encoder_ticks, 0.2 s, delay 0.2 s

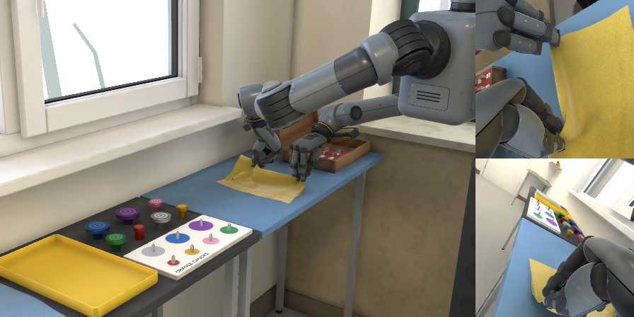R joints 33 38 -66 111 62 -34 -17, 417 91 45, -2 30 -95, 16 94 29, 0, tips 15 38 124, 23 46 123, 6 48 125, -14 43 56. L joints 44 45 -57 95 78 -69 -93, 565 109 49, 45 3 -89, 65 68 34, 0, tips 14 -37 124, 23 -47 124, 6 -46 124, -14 -43 56. Torso joints 659. Base. Camera -543 1459 618, 63 -71 -30, -74 -67 3
2419,2484,1295,3308,2758,1659,1852,0,15,38,124,23,46,123,6,48,125,-14,43,56,2554,2555,1405,3130,2930,1259,991,0,14,-37,124,23,-47,124,6,-46,124,-14,-43,56,659,0,0,2048

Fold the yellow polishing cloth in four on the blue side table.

2413,2543,1291,3285,2959,1731,1676,0,23,79,101,22,27,114,6,29,112,-13,42,57,2564,2496,1377,3086,2903,1277,989,0,23,-80,100,22,-26,113,6,-28,112,-13,-43,56,659,0,0,2048
